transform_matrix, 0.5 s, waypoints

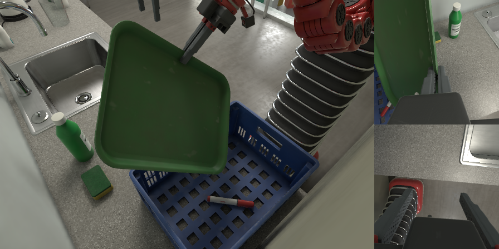R 603 -382 341, 0 0 -100, 0 -100 0, 80. L 689 -89 369, 67 -18 -72, -27 -96 -1, 3. Camera 969 286 709, -37 -49 -79, -78 63 -3
right matrix: 1.000 0.001 -0.002 0.603 0.001 -1.000 0.003 -0.382 -0.002 -0.003 -1.000 0.341; gripper: 0.080
left matrix: 0.695 -0.271 0.666 0.689 -0.205 -0.962 -0.178 -0.089 0.690 -0.013 -0.724 0.369; gripper: 0.003

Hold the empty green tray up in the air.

right matrix: 1.000 0.001 -0.001 0.603 0.001 -1.000 0.001 -0.382 -0.001 -0.001 -1.000 0.342
left matrix: 0.642 -0.226 0.733 0.705 -0.042 -0.965 -0.260 -0.056 0.766 0.136 -0.629 0.395; gripper: 0.000
